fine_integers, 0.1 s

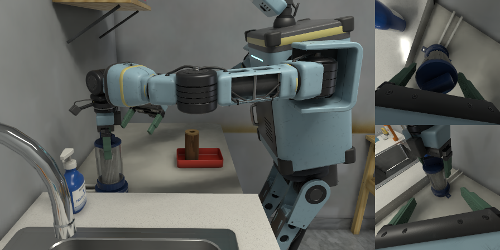R 529 80 1038, 42 68 -60, 85 -53 -1, 110. L 602 189 1007, 0 -1 -100, 23 -97 1, 100. Base. Camera 366 1025 1369, -1 -95 -32, -100 1 1
52908,8004,103756,-21650,-11942,-10741,11000,60228,18939,100687,31101,3647,4,10033,0,0,0

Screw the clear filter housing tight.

52916,7994,103737,-21651,-11940,-10738,11000,60225,18932,100660,31101,3647,4,6033,1,-1,2
